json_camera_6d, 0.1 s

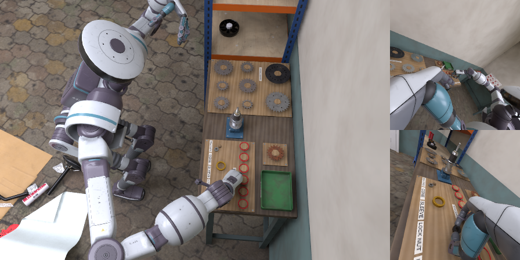R 150 250 1607, 2 47 88, 64 -68 35, 6, tips 24 38 133, 27 75 134, 9 54 85. L -124 -422 1587, -51 85 -9, -86 -51 7, 119, tips 21 14 152, 30 -130 154, 6 -130 154. Base. Camera 2341, -2 -48 -88
{"right": {"position": [0.150, 0.250, 1.607], "rotation": [-0.770, -0.553, 0.319, 0.638, -0.685, 0.352], "gripper": 0.006, "thumb": [0.024, 0.038, 0.133], "index": [0.027, 0.075, 0.134], "middle": [0.009, 0.054, 0.085]}, "left": {"position": [-0.124, -0.422, 1.587], "rotation": [-0.016, -0.118, -0.993, -0.860, -0.506, 0.074], "gripper": 0.119, "thumb": [0.021, 0.014, 0.152], "index": [0.030, -0.130, 0.154], "middle": [0.006, -0.130, 0.154]}, "base": [0.000, 0.000, 0.000]}

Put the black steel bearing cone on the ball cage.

{"right": {"position": [0.150, 0.249, 1.605], "rotation": [-0.770, -0.553, 0.319, 0.638, -0.684, 0.353], "gripper": 0.000, "thumb": [0.024, 0.045, 0.130], "index": [0.028, 0.069, 0.132], "middle": [0.009, 0.054, 0.082]}, "left": {"position": [-0.124, -0.422, 1.587], "rotation": [-0.016, -0.118, -0.993, -0.860, -0.506, 0.073], "gripper": 0.119, "thumb": [0.021, 0.013, 0.152], "index": [0.030, -0.130, 0.154], "middle": [0.006, -0.130, 0.154]}, "base": [0.000, 0.000, 0.000]}
